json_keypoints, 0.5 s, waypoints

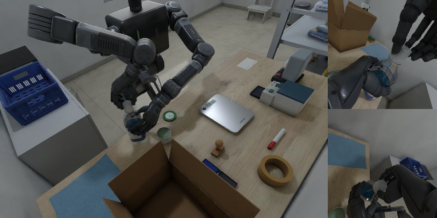R 340 -348 1112, 0 0 -100, -51 -86 0, 29, tips 12 25 124, 22 69 125, 4 69 125, -12 64 122, -28 65 109. L 334 -349 1001, -59 -66 -47, -75 67 0, 67, tips 15 -8 124, 21 -90 125, 4 -90 125, -12 -89 122, -27 -87 110. Camera 844 -557 1596, -56 42 -71, 67 73 -9
{"right": {"points": [340.1, -348.3, 1232.5, 352.2, -327.1, 1112.5, 327.5, -369.2, 1112.5], "thumb": [12.0, 25.2, 123.7], "index": [22.2, 68.8, 125.3], "middle": [3.5, 69.2, 125.3], "ring": [-12.2, 64.0, 121.8], "little": [-27.8, 65.5, 109.3]}, "left": {"points": [404.7, -270.1, 1057.8, 301.7, -319.8, 1001.1, 366.9, -377.9, 1000.9], "thumb": [15.2, -7.6, 124.2], "index": [20.8, -89.9, 125.1], "middle": [4.4, -89.9, 125.1], "ring": [-12.3, -89.2, 121.7], "little": [-27.4, -87.0, 109.6]}}

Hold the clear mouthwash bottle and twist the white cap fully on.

{"right": {"points": [338.8, -349.3, 1231.6, 354.6, -343.9, 1111.6, 323.2, -354.3, 1111.5], "thumb": [23.2, 57.8, 111.9], "index": [20.4, 50.5, 119.6], "middle": [4.4, 58.5, 121.6], "ring": [-12.3, 63.9, 121.9], "little": [-27.8, 65.3, 109.3]}, "left": {"points": [405.1, -270.5, 1057.3, 307.7, -325.4, 1000.7, 361.9, -373.6, 1000.6], "thumb": [15.8, -36.2, 120.4], "index": [20.9, -72.6, 124.6], "middle": [4.8, -80.8, 124.2], "ring": [-11.9, -84.4, 121.7], "little": [-27.4, -87.4, 109.6]}}
